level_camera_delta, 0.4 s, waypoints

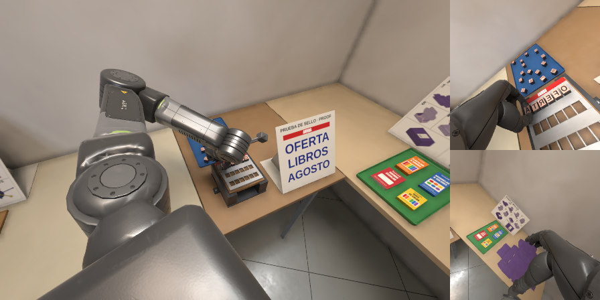R 566 -23 83, 0 100 0, 79 0 61, 96, tips 15 -12 123, 21 106 124, 4 106 125, -13 107 122, -28 104 102. L -8 521 421, 0 100 0, 43 0 -90, 6, tips 15 -32 124, 16 -60 125, 7 -46 63, -10 -42 56, -22 -42 51. Base. Head 52 47. Camera 624, 0 73 69, 100 0 0

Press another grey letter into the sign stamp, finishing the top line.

R500500500500500500500 L500509500500500500494t504471488i505527487m500500500r500499500l501500500 B500500500
